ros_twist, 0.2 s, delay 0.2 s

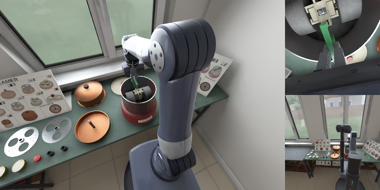R 493 68 237, 0 0 -100, -15 99 0, 9. Base. Camera 13 136 719, 59 -15 -79, -24 -97 0

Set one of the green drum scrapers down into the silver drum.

twist: {linear: {x: 0.002, y: -0.003, z: -0.034}, angular: {x: 0.00, y: 0.00, z: 0.00}}
gripper: {position: 0.000}
cmd_vel: {linear: {x: 0.000, y: 0.000}, angular: {z: 0.00}}
